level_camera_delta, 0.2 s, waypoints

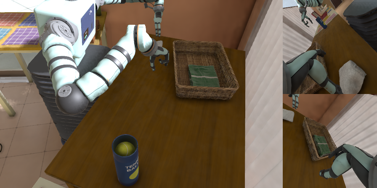R 78 496 667, 8 100 4, 88 -9 46, 29, tips 13 10 105, 13 67 105, 5 36 62. L 94 597 1160, 0 100 0, -5 0 100, 81, tips 13 30 90, 18 -109 91, 3 -109 92. Base. Camera 1514, 0 70 71, 100 0 0

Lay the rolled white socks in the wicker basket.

R501501500500500499500t500500500i500500500m500500500 L492559499500500500500t500497502i500503502m500501500 B501501501
